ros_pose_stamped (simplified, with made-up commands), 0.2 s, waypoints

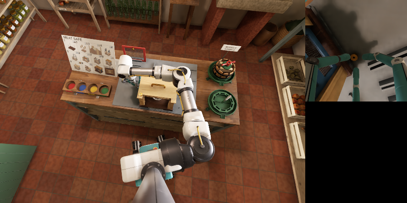R 603 0 63, -6 -14 -99, 98 16 -8, 33, tips 0 -23 200, 20 12 199, -20 11 199. Base. Camera 52 -16 1081, 35 -7 -93, -21 -98 0
pose: {position: {x: 0.6034, y: -0.0005, z: 0.0632}, orientation: {x: 0.645, y: 0.760, z: -0.073, w: 0.026}}
gripper: {position: 0.0327}
thumb: {thumb_x: 0.0000, thumb_y: -0.0227, thumb_z: 0.1997}
index: {index_x: 0.0198, index_y: 0.0117, index_z: 0.1991}
middle: {middle_x: -0.0195, middle_y: 0.0112, middle_z: 0.1994}
base: {forward: 0.0000, left: 0.0000, turn_left: 0.000}

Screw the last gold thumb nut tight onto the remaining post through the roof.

pose: {position: {x: 0.6024, y: -0.0012, z: 0.0606}, orientation: {x: 0.645, y: 0.760, z: -0.073, w: 0.026}}
gripper: {position: 0.0328}
thumb: {thumb_x: 0.0000, thumb_y: -0.0221, thumb_z: 0.1995}
index: {index_x: 0.0199, index_y: 0.0116, index_z: 0.1991}
middle: {middle_x: -0.0196, middle_y: 0.0112, middle_z: 0.1993}
base: {forward: 0.0000, left: 0.0003, turn_left: 0.000}
